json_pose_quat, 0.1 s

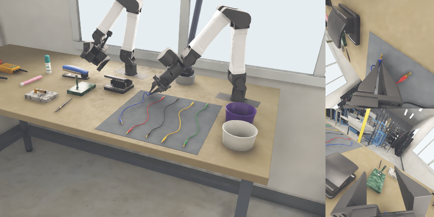R 267 -358 980, 92 36 -13, 36 -68 64, 75. L 251 -52 864, 36 -59 -72, -12 74 -66, 6. Camera 1333 607 1433, -78 -43 -46, -50 87 3
{"right": {"position": [0.267, -0.358, 0.980], "rotation": [0.106, 0.645, 0.385, 0.651], "gripper": 0.075}, "left": {"position": [0.251, -0.052, 0.864], "rotation": [0.150, -0.123, 0.920, -0.341], "gripper": 0.006}}

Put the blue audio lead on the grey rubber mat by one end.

{"left": {"position": [0.250, -0.053, 0.864], "rotation": [0.150, -0.122, 0.920, -0.341], "gripper": 0.021}}
